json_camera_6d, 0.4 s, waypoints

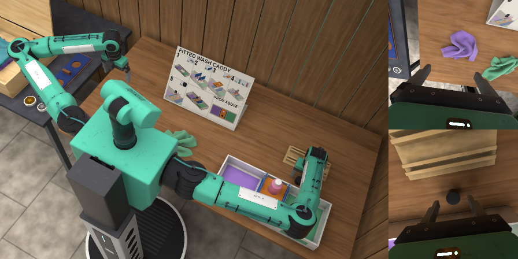R 501 227 1703, -6 55 83, 88 42 -21, 71. L -356 -253 1678, -7 55 83, 88 42 -21, 110. Base. Camera 1562, 6 -55 -84
{"right": {"position": [0.501, 0.227, 1.703], "rotation": [0.463, -0.725, 0.510, 0.884, 0.418, -0.209], "gripper": 0.071}, "left": {"position": [-0.356, -0.253, 1.678], "rotation": [0.467, -0.719, 0.514, 0.882, 0.423, -0.209], "gripper": 0.110}, "base": [0.000, 0.000, 0.000]}

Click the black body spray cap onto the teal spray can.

{"right": {"position": [0.499, 0.241, 1.725], "rotation": [0.463, -0.726, 0.508, 0.883, 0.423, -0.202], "gripper": 0.071}, "left": {"position": [-0.356, -0.253, 1.678], "rotation": [0.467, -0.719, 0.514, 0.882, 0.422, -0.210], "gripper": 0.110}, "base": [0.000, 0.000, 0.000]}
